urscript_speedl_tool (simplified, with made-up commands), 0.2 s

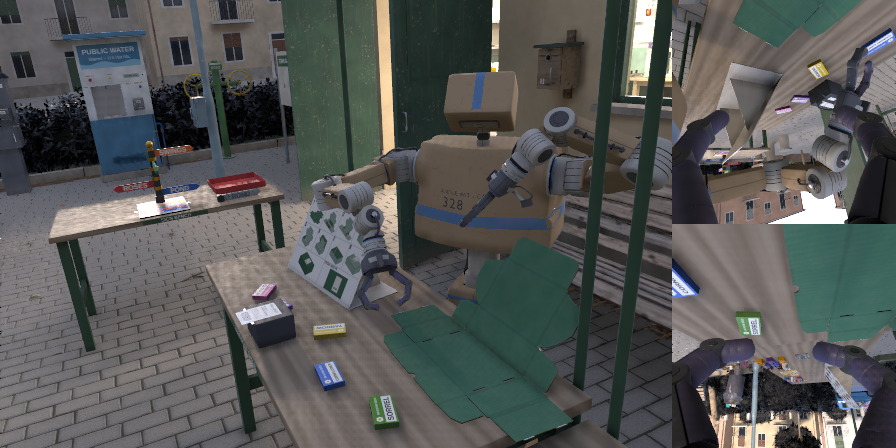R 84 619 1119, 14 79 -60, 99 -7 14, 45, tips 0 -31 130, 0 30 130. L 311 439 1238, -60 77 21, -46 -11 -88, 94, tips 0 53 146, 0 -57 147. Base. Camera 800, -3 33 94, 100 8 0

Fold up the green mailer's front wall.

right: speedl(in_tool([0.083, 0.144, 0.174, 0.32, 0.40, 0.59]), a=5)
right: rq_move(164)
right: set_thumb([0.000, 0.000, 0.000])
right: set_index([0.000, 0.000, 0.000])
left: speedl(in_tool([0.111, 0.062, 0.086, 0.37, 0.20, 0.97]), a=5)
left: rq_move(0)
left: set_thumb([0.000, 0.046, 0.001])
left: set_index([0.000, -0.010, -0.001])
set_base([0.000, 0.000, 0.00])
